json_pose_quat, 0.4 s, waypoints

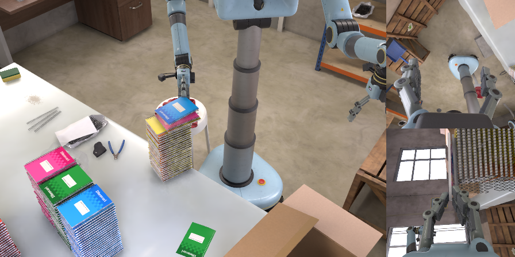R 240 -305 1041, 100 -9 -4, -4 0 -100, 6. L 615 240 1197, 0 0 -100, 0 -100 0, 104. Camera 1495 -399 2036, -73 8 -68, 11 99 -1
{"right": {"position": [0.240, -0.305, 1.041], "rotation": [0.468, -0.488, 0.531, -0.510], "gripper": 0.006}, "left": {"position": [0.615, 0.240, 1.197], "rotation": [0.000, -1.000, 0.000, 0.000], "gripper": 0.104}}

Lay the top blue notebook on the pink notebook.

{"right": {"position": [0.241, -0.305, 1.032], "rotation": [0.466, -0.490, 0.533, -0.508], "gripper": 0.035}}
